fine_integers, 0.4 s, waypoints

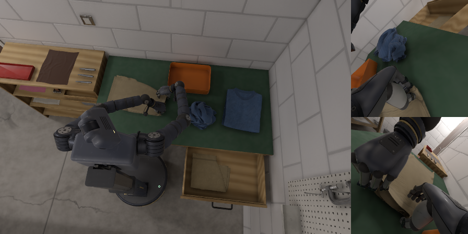R 571 -209 828, 1 9 -100, 4 99 9, 56, tips 15 11 124, 21 82 126, 4 82 125, -13 83 122, -27 85 109. L 436 -199 818, 1 0 -100, 7 100 0, 0, tips 14 -30 123, 21 -45 124, 4 -45 124, -13 -47 122, -28 -49 109. Base. Camera -186 -345 2361, 36 2 -93, 6 -100 0
57055,-20926,82805,640,31295,1439,5609,1468,1127,12400,2107,8237,12551,406,8233,12508,-1264,8251,12162,-2750,8521,10909,43588,-19915,81797,1106,31328,-26,0,1382,-3048,12320,2070,-4463,12366,388,-4530,12418,-1277,-4688,12193,-2775,-4927,10870,0,0,0

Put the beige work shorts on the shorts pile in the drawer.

57111,-20981,81476,638,31303,1450,5559,1479,1158,12400,2122,8262,12564,411,8217,12507,-1262,8257,12158,-2768,8461,10869,43478,-20011,81475,1107,31363,-75,0,2082,-7254,10196,1758,-2401,11150,552,-3504,11806,-1282,-4796,12164,-2766,-4923,10870,-1,0,0
